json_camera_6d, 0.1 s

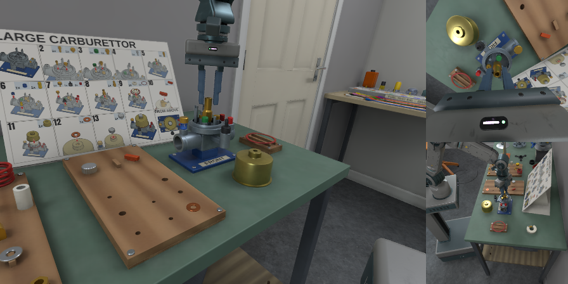R -10 -98 563, -7 93 36, -99 -4 -11, 21. Camera 243, 7 -93 -36
{"arm": {"position": [-0.010, -0.098, 0.563], "rotation": [0.087, 0.367, -0.926, -0.993, -0.037, -0.108], "gripper": 0.021}}

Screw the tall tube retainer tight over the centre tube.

{"arm": {"position": [-0.010, -0.098, 0.563], "rotation": [0.107, 0.368, -0.924, -0.992, -0.030, -0.126], "gripper": 0.021}}
